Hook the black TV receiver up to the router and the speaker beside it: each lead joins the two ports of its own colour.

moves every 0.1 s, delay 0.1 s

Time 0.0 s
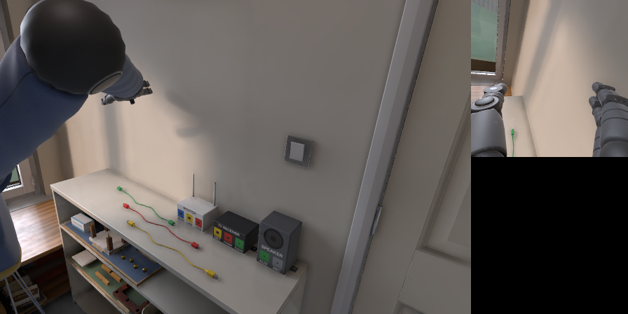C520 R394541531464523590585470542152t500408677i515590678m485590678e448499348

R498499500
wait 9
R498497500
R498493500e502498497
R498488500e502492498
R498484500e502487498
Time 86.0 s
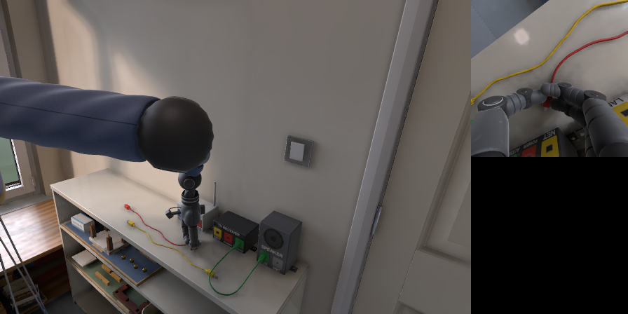C520 R471661456502600504468497595000t500484660i515495655m485512663e479529355

hold
R499499500500500500500
hold
R498498500
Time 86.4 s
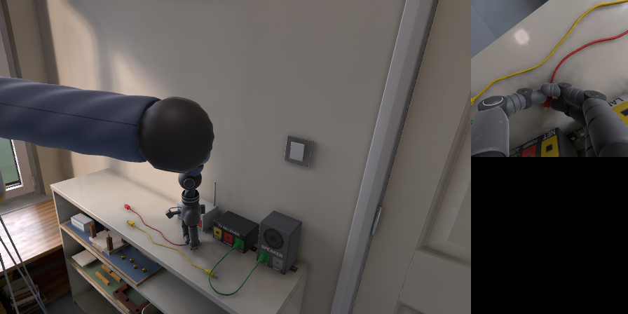C520 R471661456502600504468497595000t500484660i515495655m485512663e479529355

hold
Rt500525482m500469478
hold
R499499500t500518489i500493496m500477486
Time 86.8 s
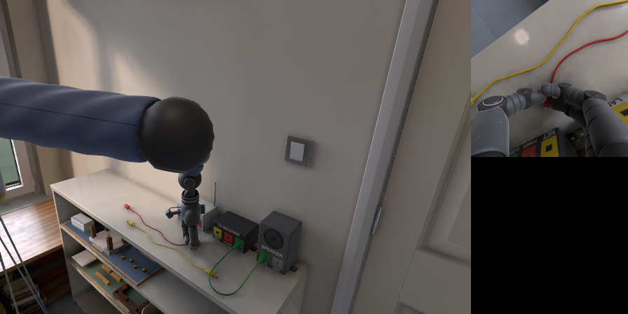C520 R471661456502600504468497595000t500484660i515495655m485512663e479529355

R499501499t500506497i500498499m500493497
R499503498t500499500i500501500m500501500
Rt500498499i500502499m500503500
Rt500496500i500503500m500504501
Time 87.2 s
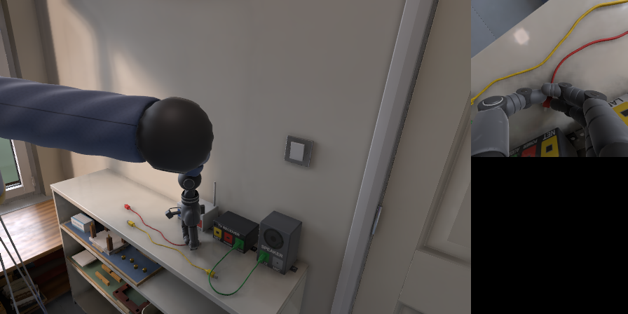C520 R471662456502600504468497595000t500483660i515497655m485513662e478529355

Rt500496499i500506500m500505500
Rt500490499i500521503m500511498
Rt500490500i500524504m500511498
Rt500495499i500520503m500508498
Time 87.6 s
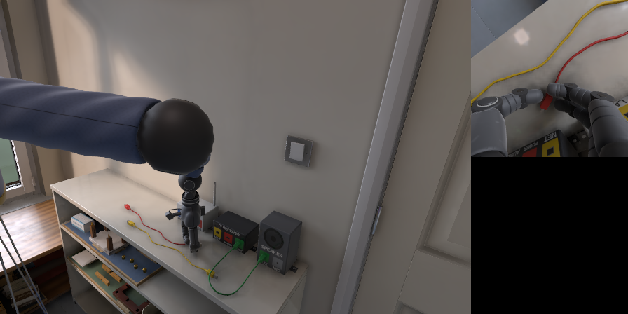C520 R471662456502600504468497595017t500475660i515510657m485521662e478530355

Ri500511502m500503499
hold
hold
hold
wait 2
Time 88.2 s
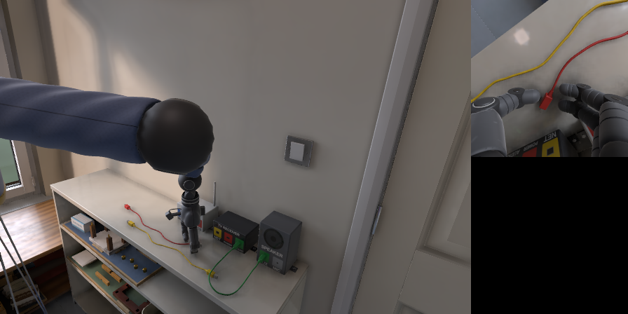C520 R471662456502600504468497595030t500473659i515525660m485526660e478530355

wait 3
R499497500
R499495500
R498492500
R498490500
R499489500
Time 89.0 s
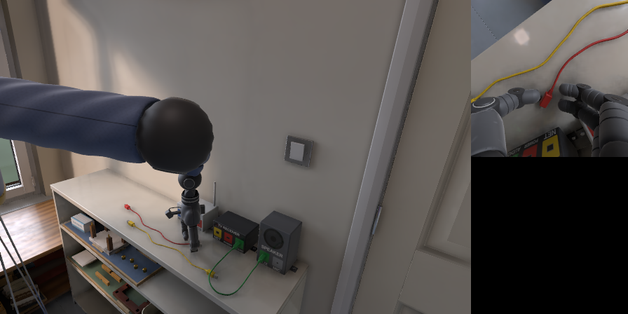C520 R471660456502600504468497595030t500473659i515525660m485526660e478529355

R499491501
hold
R499497500
hold
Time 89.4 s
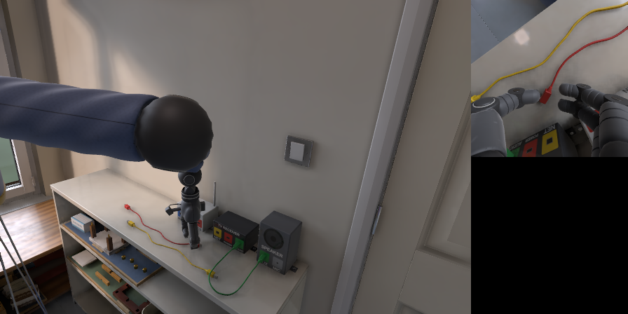C520 R471658456502600504468497595030t500473659i515525660m485526660e478528354

hold
R498499500500502500500
R499500501497509499500
R499500501494517498500t500504500i500497501m500496500
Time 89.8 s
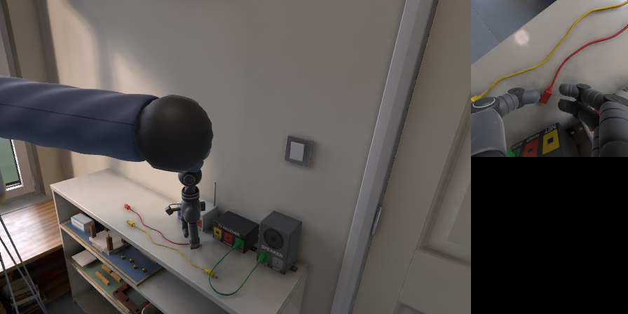C520 R471658456502600504471497596030t500473659i515525660m485526660e478528354

R500502502493521499500t500505498i500497499m500496498
R500505501494520499500t500503500i500498500m500497500
R500508500496513499500t500504498i500497498m500497498e503501516
R499508500t500501501i500498501m500498501
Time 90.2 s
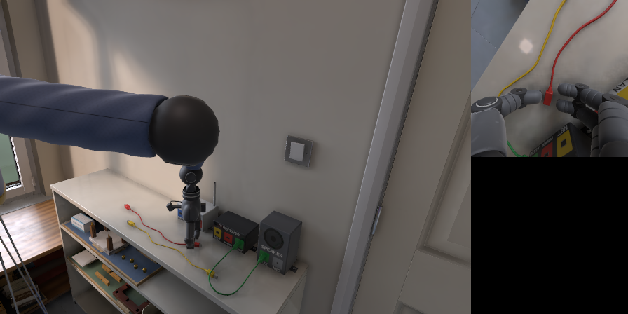C520 R472660456503600494498506600023t500477658i515522659m485522660e480529363

R499504500t500502499i500497499m500497499
Rt500507497i500493498m500493498
Rt500501500i500499500m500499500
R499499500t500505499i500496499m500496499
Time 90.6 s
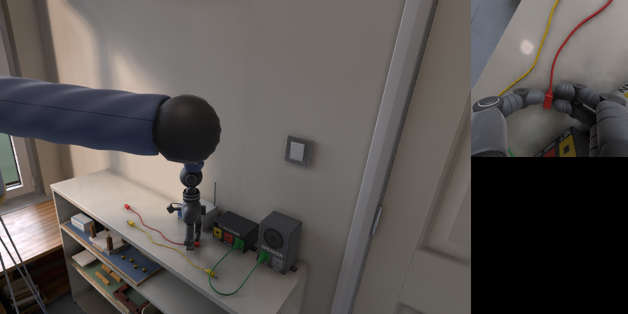C520 R472662456503600493500507600013t500482656i515517658m485517658e481529365

Rt500501503i500497502m500497502
Rt500502502
Rt500497501i500497501m500497501
Rt500497500i500495500m500501500
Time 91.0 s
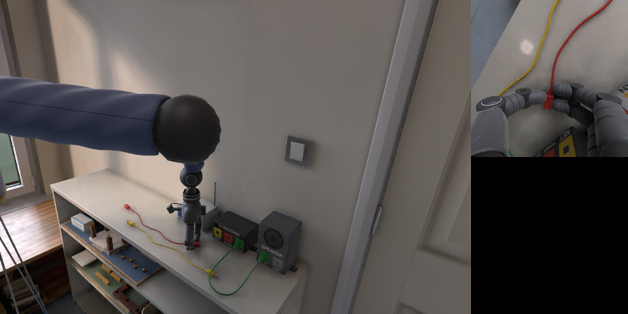C520 R472662456503600493500507600009t500483658i515514660m485515660e481529365

Ri500495500
Ri500495500
Rt500503499i500499499m500498499
Rt500512494i500493495m500490495
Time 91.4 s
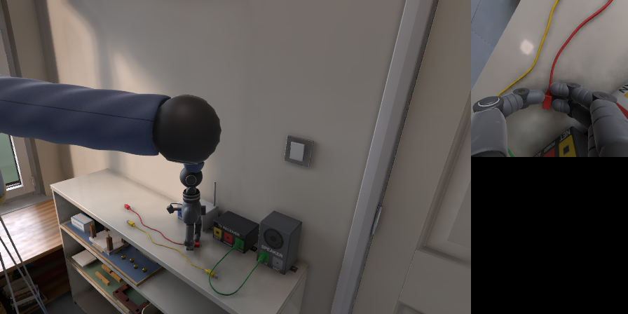C520 R472662456503600493500507600009t500480658i515509660m485516660e481529365

Rt500520489i500486491m500484492
Rt500522487i500482488m500482490
Rt500521486
Rt500522485i500479486m500480489
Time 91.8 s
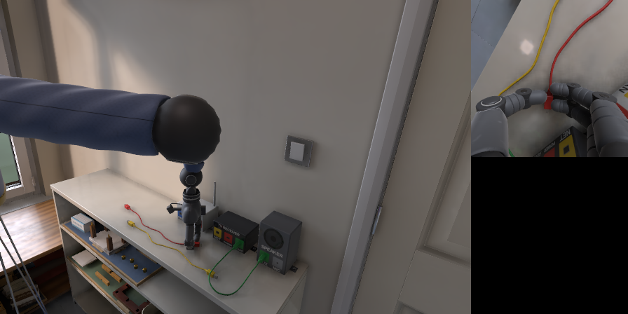C520 R472662456503600493500507600005t500484658i515510660m485514659e481529365

hold
hold
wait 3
R498491500
R498484500500498500500
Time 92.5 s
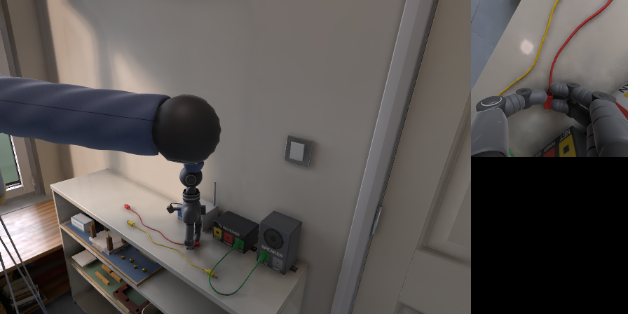C520 R472662456503600493500507600005t500484658i515510661m485513660e481529365

R499484500500491500500t500523484i500480486m500479488
R498488499499485500500
R498493499499481500500t500522485i500481487m500480489
R498498499500479500500t500523485m500479488
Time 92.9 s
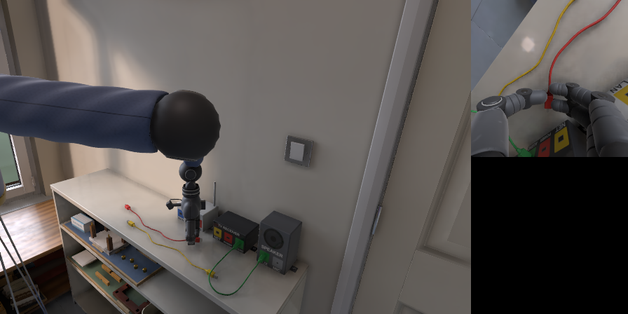C520 R472657456504600494488507599004t500485658i515508661m485514660e480527364

R498504499500481500500t500524484i500480486m500478488e500500497
R498508499500485500500i500479485m500478487e500501500
R498510500500491500500m500477487
R498511500500496500500t500521486i500481487m500479488
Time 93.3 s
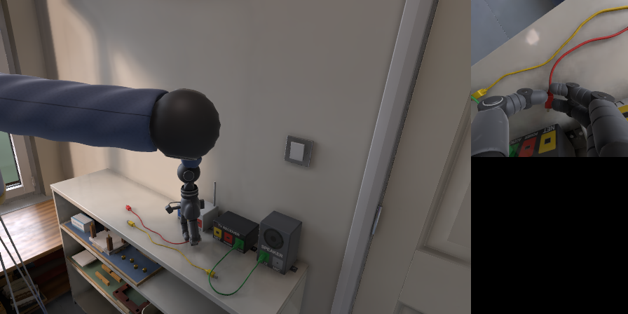C520 R471658456505600495461507592003t500486658i515509662m485514661e480527364

R499507500t500518488i500484489m500481490
Rt500518489m500482491
Rt500520487i500483487m500480489
R499501500500500500500t500522485i500481486m500478488
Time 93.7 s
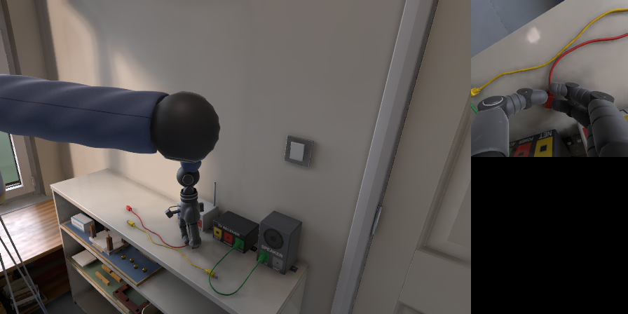C520 R471661455506600495458507590003t500485658i515508662m485514661e480528364

R499499500t500524483i500479484m500477486
Rm500477487
hold
hold
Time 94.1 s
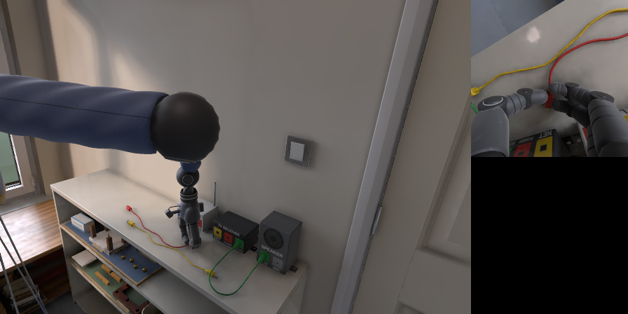C520 R471661455506600495458507590003t500485658i515508662m485514661e480528364

R499498500500500500500
hold
hold
hold
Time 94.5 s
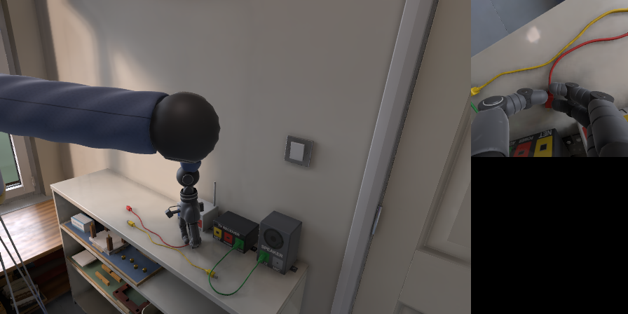C520 R471661455506600495457507590003t500486658i515508662m485514661e480528364

Ri500479485
R499500500t500520486i500483487m500480489
R499502500t500507493i500498493m500493494
Rt500492500i500513497m500507498
Rt500487503i500517499m500511500
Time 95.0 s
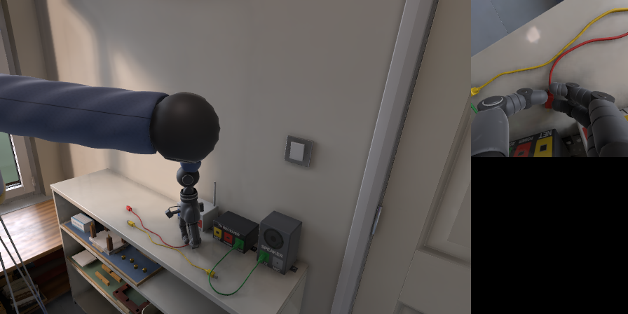C520 R471661455506600495458507590004t500485657i515509660m485515659e480528364

Rt500485504i500517501m500513502
Rt500493500i500509501m500507501
Ri500502500m500502500
Rt500501499
